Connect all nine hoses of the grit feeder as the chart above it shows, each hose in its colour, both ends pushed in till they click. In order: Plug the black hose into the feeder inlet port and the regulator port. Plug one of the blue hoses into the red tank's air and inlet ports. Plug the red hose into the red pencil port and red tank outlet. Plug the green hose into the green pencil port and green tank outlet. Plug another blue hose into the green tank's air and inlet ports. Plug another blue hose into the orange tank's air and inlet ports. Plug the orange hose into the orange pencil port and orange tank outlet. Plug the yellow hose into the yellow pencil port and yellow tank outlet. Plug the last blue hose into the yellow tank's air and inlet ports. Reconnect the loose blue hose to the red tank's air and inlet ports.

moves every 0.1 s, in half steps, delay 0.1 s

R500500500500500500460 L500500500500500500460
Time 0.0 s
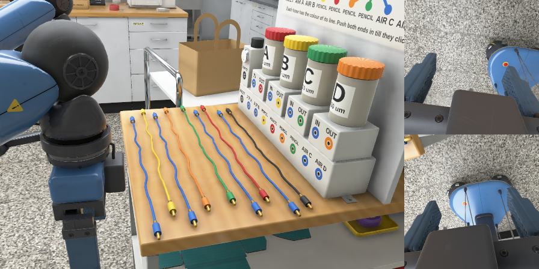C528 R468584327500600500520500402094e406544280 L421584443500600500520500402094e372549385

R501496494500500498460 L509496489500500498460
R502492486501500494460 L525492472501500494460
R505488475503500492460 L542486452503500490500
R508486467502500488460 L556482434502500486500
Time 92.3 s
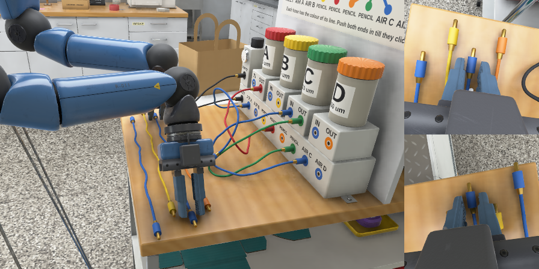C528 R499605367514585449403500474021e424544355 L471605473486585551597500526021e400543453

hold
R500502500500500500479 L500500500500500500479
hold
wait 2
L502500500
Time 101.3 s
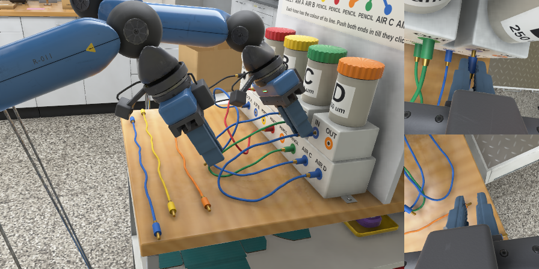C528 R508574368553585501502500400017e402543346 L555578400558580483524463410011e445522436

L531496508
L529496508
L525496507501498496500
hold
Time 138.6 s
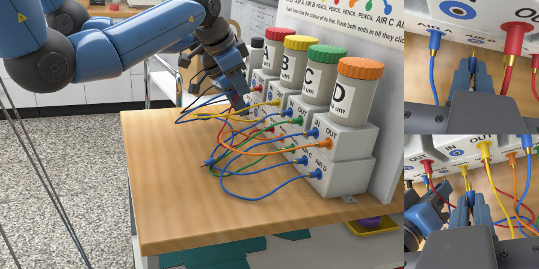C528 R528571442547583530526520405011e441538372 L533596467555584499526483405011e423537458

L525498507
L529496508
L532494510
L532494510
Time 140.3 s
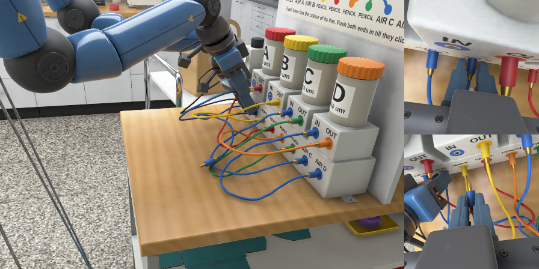C528 R528571442547583530526520405011e442538372 L539596468555584499525483405017e428535459

L469472496500498500500
L453452494502494500500
L441436496504488499500
L433432499504486501500
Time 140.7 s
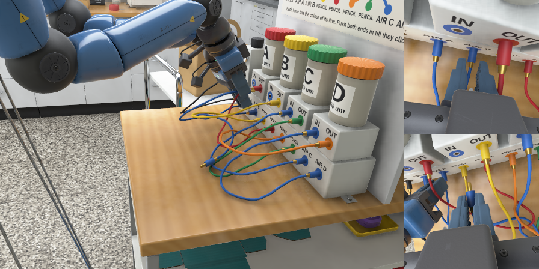C528 R528571442547583530526520405011e441538372 L535592468555584500527483405017e421538458

R500500502 L428440504505484503500
R506512515 L425458514505480503500
R514522530 L426474522505478503500
R527526533 L438484521504482501500
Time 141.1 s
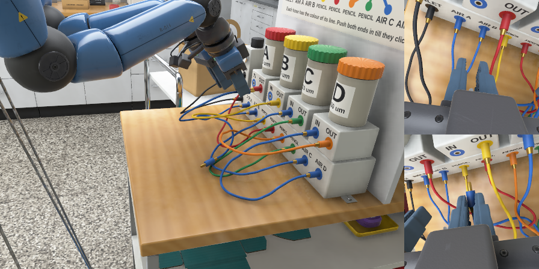C528 R528572443547583530526520405011e442537373 L517577469553584511539487409017e408542456

R538524527 L458492516504488501500
R539516517 L479498509502494502500
R532506510
R517500504
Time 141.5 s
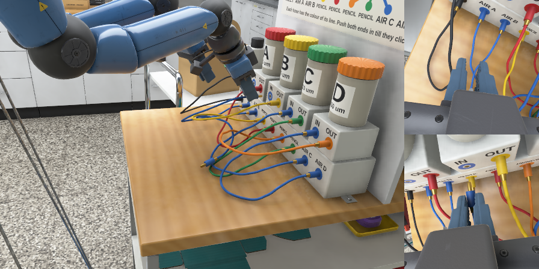C528 R535577449547583530526520405011e448534379 L508574472551584518548489413017e400543456

hold
L498498500
hold
hold
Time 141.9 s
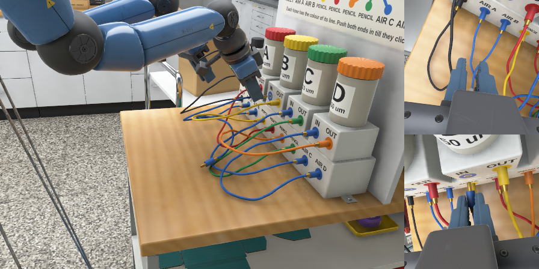C528 R538578450547583530526520405011e450533380 L508574472551584518548490413017e400543456

R500500500
R506500501
R514500502
R521500503
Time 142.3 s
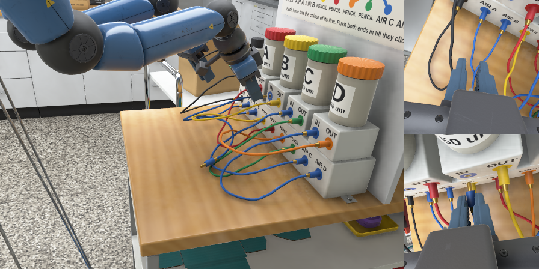C528 R538578450547583530526520405011e450532380 L507574472551584518548490413017e400543456

R523498507
R525496509
R532494510
R532494510
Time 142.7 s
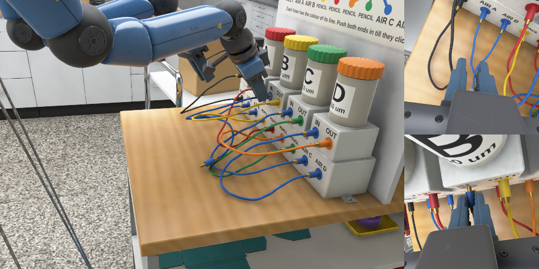C528 R542578451546584530525520405011e454530382 L507574472551584518548490413017e400543456

R529494508
hold
L506504501
hold
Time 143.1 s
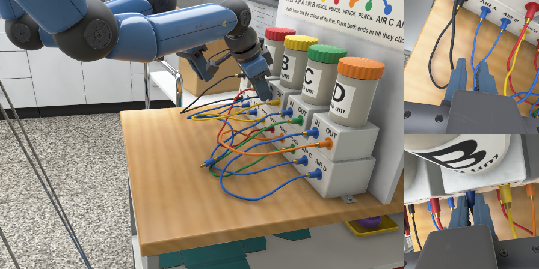C528 R543578451545584529526519405011e456528383 L507574472551584518548489413017e400543456

R517496504
R506496501
R502496502501502496510
R502496502502500498506
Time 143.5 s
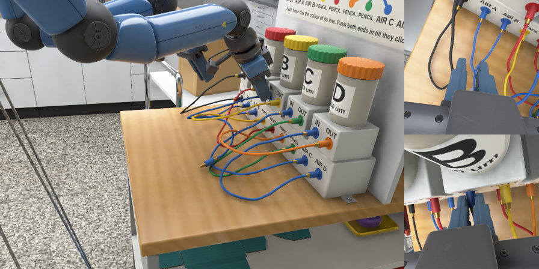C528 R543578451545584530526520405011e455529383 L507574472551584518548489413017e400543456

hold
hold
hold
R500500500
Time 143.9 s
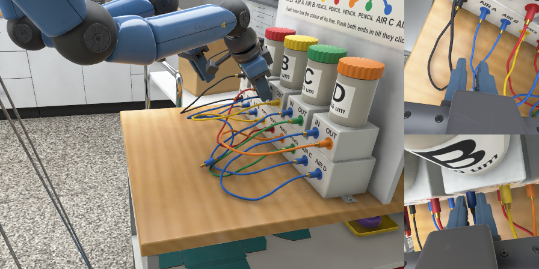C528 R543577451546583530526520405020e455529382 L508574472551584518548490413017e400543456

R492494497500500498500 L496498499500502500540
R477484491498500498500 L487494496502504500540
R457478480494500499500 L479490495502504502540
R439472466492500497500 L471488492502506502539
